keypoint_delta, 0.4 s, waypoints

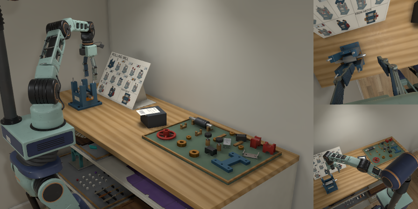R -396 616 2082, 1 100 0, 64 -1 -77, 85. Base. Camera 830, 0 36 93, 100 1 0

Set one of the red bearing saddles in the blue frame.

R500500500 B502437500
